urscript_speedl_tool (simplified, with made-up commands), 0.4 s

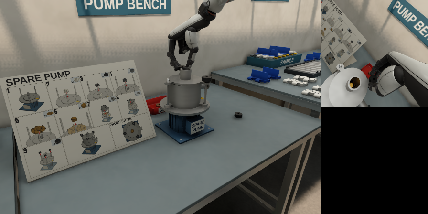R 82 190 820, 1 100 0, -82 1 57, 22, tips 20 43 177, 33 86 177, 9 87 178, -14 61 79, -31 60 73. Base. Camera 426, -1 41 91, 100 1 0

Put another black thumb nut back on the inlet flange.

speedl(in_tool([0.001, -0.001, 0.023, 0.00, 0.00, 0.00]), a=5)
rq_move(241)
set_thumb([0.003, 0.000, -0.002])
set_index([0.001, 0.003, 0.001])
set_middle([0.000, 0.000, 0.000])
set_ring([0.000, 0.000, 0.000])
set_little([0.000, 0.000, 0.000])
set_base([0.000, 0.000, 0.000])
